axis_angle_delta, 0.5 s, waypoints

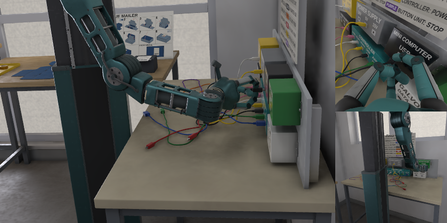R 70 515 165, -52 85 -9, 86 51 -10, 21, tips 0 29 105, 11 6 149, -13 7 150. Base. Camera 1328 226 554, -94 2 -33, 4 100 -7

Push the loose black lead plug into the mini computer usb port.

position: 0.2 0.8 0.1; rotation: -0.86 0.51 0.04 0.5; gripper: 0.6; thumb: 0.0 0.0 0.0; index: -1.7 -0.9 -1.1; middle: 1.8 -1.0 -1.2
base: 0.0 0.0 0.0
